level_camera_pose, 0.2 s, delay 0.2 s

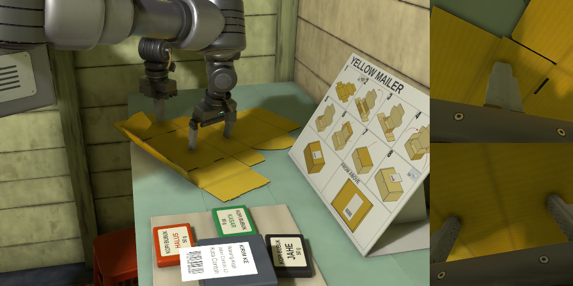R -21 555 1149, -16 97 20, -79 0 -61, 110. L -172 544 1288, 0 100 0, 80 0 -60, 0. Base. Camera 571, -1 44 90, 100 1 0
R495639537484597520421500439110 L457636572500600500580500440000 B500500500

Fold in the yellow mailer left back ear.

R495643537484597520421500439110 L464637586500600501563500422000
